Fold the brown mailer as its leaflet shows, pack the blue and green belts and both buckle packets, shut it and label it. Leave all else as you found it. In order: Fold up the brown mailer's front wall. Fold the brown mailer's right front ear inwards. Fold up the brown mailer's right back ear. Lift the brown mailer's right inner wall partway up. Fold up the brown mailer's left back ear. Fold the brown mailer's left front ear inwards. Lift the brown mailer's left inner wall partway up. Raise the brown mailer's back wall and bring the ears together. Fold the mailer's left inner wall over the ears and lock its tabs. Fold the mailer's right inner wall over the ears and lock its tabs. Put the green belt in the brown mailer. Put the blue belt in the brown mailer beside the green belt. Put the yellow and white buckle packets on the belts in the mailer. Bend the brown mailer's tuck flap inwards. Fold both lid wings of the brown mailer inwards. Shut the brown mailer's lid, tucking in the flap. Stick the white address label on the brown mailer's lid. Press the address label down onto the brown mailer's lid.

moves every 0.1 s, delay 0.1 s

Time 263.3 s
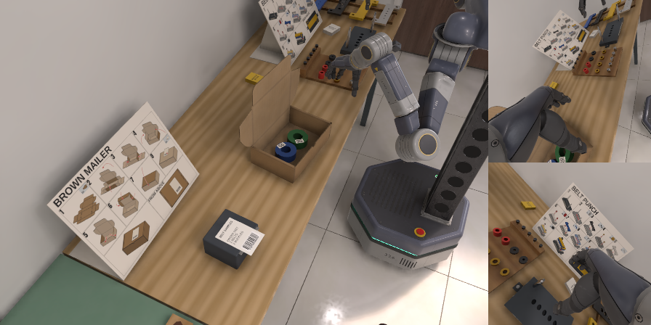C547 R612709674500600500402500520087t515496624i522598625m504598625r487599621l472599605e707683697 L582709543500600500540500408088t515506625i521405627m504401625r487400622l472402606e622709472

B511459506
B510465505
B508470505
B506476504
Li500496498 B504483503
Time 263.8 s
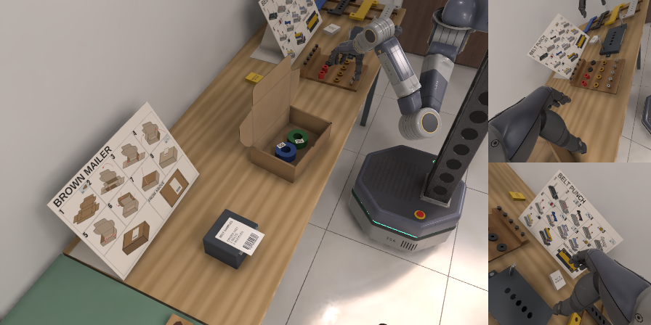C547 R614709693500600500402500518087t515496624i522598625m504598625r487599621l472599605e709683716 L587709561500600500542500409088t515506625i521405627m504401625r487400622l472402606e628709489

B503489502
hold
hold
Li501496498
hold
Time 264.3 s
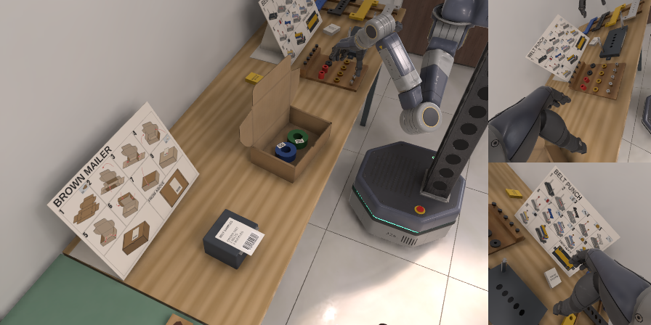C547 R614709696500600500402500518087t515496624i522598625m504598625r487599621l472599605e709683719 L588709564500600500542500409088t515506625i520405627m504401625r487400622l472402606e629709492

hold
Li500496498
Li500496498
Li500496498
Li500496498
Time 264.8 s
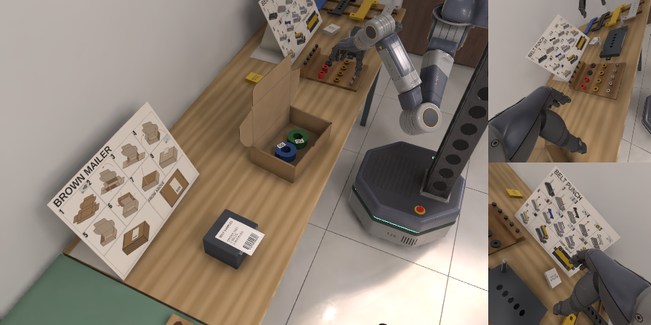C547 R614709696500600500402500518087t515496624i522598625m504598625r487599621l472599605e709683719 L588709564500600500542500409088t515506625i521405627m504401625r487400622l472402606e629709492

Li500496498
R501500500t500502500i499498500m500498500r500498500l500498501 L500500500t500505499i500491498m500494500r500495500l499495497
R498503501500503500500t500506501i499496501 L491502505500498500500t500506498i500490497m500493500r500493500l499494497
R495506502500506500500t500501500i500498500 L479504511499496501500
R493508503500508500500 L466507518499493502500l500496498
R492510503500508500500 L457510523499491502500
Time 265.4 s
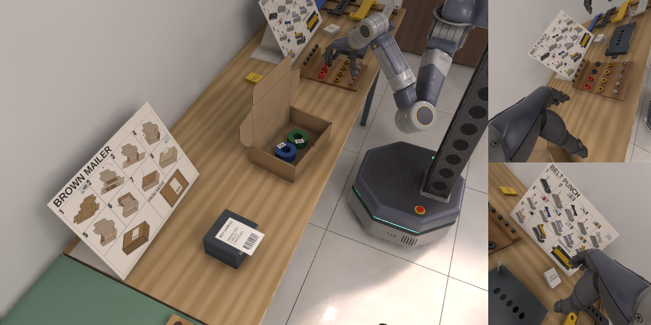C547 R612711697500600500403500525082t515499625i521595625m504596625r487597621l472597606e707683719 L579711568499600499548500412096t515511623i521399626m504394625r487393622l472396603e623707495

R490512504500510500500 L451511527498490502500e466489516
R489514505500513500500 L448511528498490503500e465487520
R488516506500514501500 L447511528499489503500e466490525
R487516506500514501500 L447512528499489503500e467491529
R487516506501515500500 L447511528499489503500e469489530
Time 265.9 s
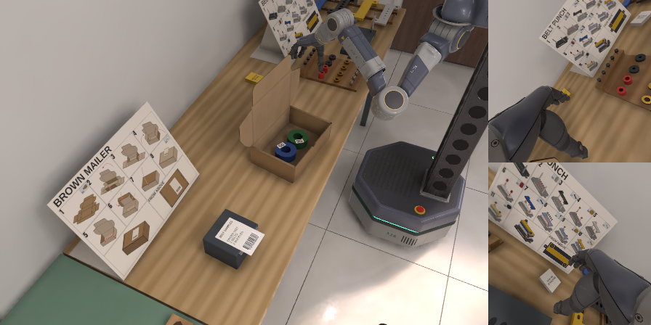C547 R605719700500600500412500547083t515498624i521596625m504596625r487597621l472597606e700686718 L550718584497600495564498423096t515512623i521398626m504394625r487393622l472396602e604702507

R487517505501515500500 L446511529499489503500e470488534
R488519505500513500500 L446512529498489503500e472489538
R490521504500510500500 L447512528498489503500e474488541
R493522503500508500500 L447511528499489503500e477487544
R495522502500506501500 L448512528499489504500e480486547
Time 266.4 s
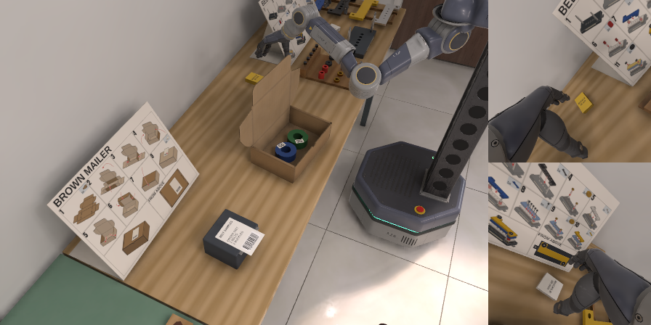C547 R598731703500600500425501566083t515498624i521596625m504596625r487597621l472597606e691690716 L520725600495599490578498438096t515512623i521398625m504394625r487393622l472396602e589694529

R498520502500504501500 L458521523499491503500
R500517501501502500500 L471530516499494502500
R500514499 L485531507
R500512498500500500500e499504499 L496526501
R501507498 L501516498
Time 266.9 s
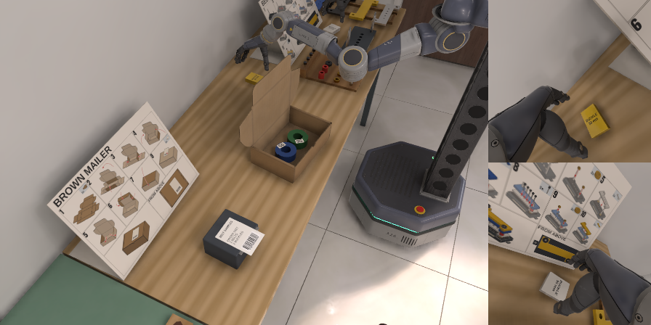C547 R597740703500600500428500569083t515498624i521596625m504596625r487597621l472597606e690694715 L506739607493599488584499446096t515512623i521398625m504394625r487393622l472396602e586695543

L501505499
hold
hold
hold
R501499500
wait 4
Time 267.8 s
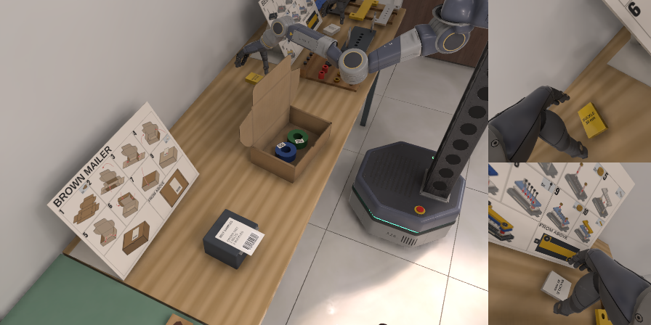C547 R597741703500600500428500569083t515498624i521596625m504596625r487597621l472597606e690694715 L506741607493599488584500446096t515512623i521397625m504394625r487393622l472396602e586696543

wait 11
R501510500t500505500i500494500m500495500r500495500l500496502 L504509503500499500500t500489501i500504500m500505500r500505500l500504502
R501520500t500512500i500487500m500488500r500488500l500489503 L507518507t500482502i500511500m500512500r500512500l500509505
R501524500i500487500m500488500r500488500 L508523508t500483501m500512500l500508504
R501523500t500511500i500487500m500488500r500488500l500489501e501509496 L506524505500499501500t500488500i501506499m500512500r500510499l500506503e503508504
R500521500t500510500i500489500m500488500r500488500l500489500e500508496 L504522502t500495500i501508499m500512500r500511500l500508503
